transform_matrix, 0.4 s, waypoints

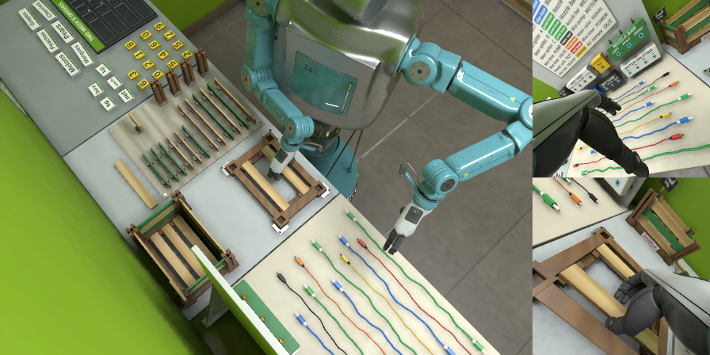R 323 -9 22, -20 6 -98, 92 -33 -20, 36, tips 15 21 125, 24 72 126, 6 72 126. L 407 389 219, 0 0 -100, -100 0 0, 96, tips 15 12 123, 21 -106 124, 4 -106 125. Base. Camera 901 242 1476, -33 -18 -92, -49 87 0
right matrix: 0.338 0.920 -0.197 0.323 0.941 -0.333 0.057 -0.009 -0.013 -0.205 -0.979 0.022; gripper: 0.036; thumb: 0.015 0.021 0.125; index: 0.024 0.072 0.126; middle: 0.006 0.072 0.126
left matrix: 0.000 -1.000 -0.001 0.407 -1.000 0.000 0.000 0.389 0.000 0.001 -1.000 0.219; gripper: 0.096; thumb: 0.015 0.012 0.123; index: 0.021 -0.106 0.124; middle: 0.004 -0.106 0.125
base: 0.000 0.000 0.000

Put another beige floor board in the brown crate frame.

right matrix: 0.337 0.920 -0.197 0.320 0.941 -0.333 0.057 -0.007 -0.013 -0.205 -0.979 0.024; gripper: 0.039; thumb: 0.016 0.018 0.125
